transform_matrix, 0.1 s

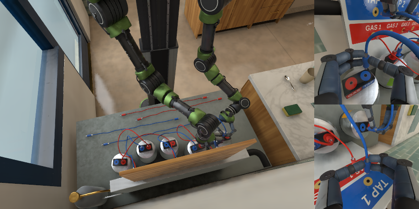R 563 207 325, 11 62 -78, -12 78 61, 6, tips 0 -11 126, 12 11 130, -12 13 130. L 516 292 252, 90 -41 -16, -42 -90 -7, 6, tips 0 11 125, 12 -12 130, -12 -13 131. Base. Camera 764 -106 1250, -46 4 -89, 14 99 -3
right matrix: -0.986 -0.123 0.108 0.563 -0.030 0.784 0.620 0.207 -0.161 0.608 -0.777 0.325; gripper: 0.006; thumb: 0.000 -0.011 0.126; index: 0.012 0.011 0.130; middle: -0.012 0.013 0.130
left matrix: 0.113 -0.422 0.900 0.516 -0.129 -0.904 -0.408 0.292 0.985 -0.070 -0.156 0.252; gripper: 0.006; thumb: 0.000 0.011 0.125; index: 0.012 -0.012 0.130; middle: -0.012 -0.013 0.131
base: 0.000 0.000 0.000

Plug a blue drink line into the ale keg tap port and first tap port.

right matrix: -0.987 -0.123 0.108 0.563 -0.030 0.784 0.620 0.207 -0.161 0.609 -0.777 0.326; gripper: 0.000; thumb: 0.000 0.003 0.117; index: 0.012 -0.001 0.123; middle: -0.012 0.000 0.123
left matrix: 0.114 -0.422 0.899 0.515 -0.129 -0.904 -0.408 0.291 0.985 -0.070 -0.157 0.252; gripper: 0.000; thumb: 0.000 -0.002 0.118; index: 0.012 0.001 0.123; middle: -0.012 0.001 0.123
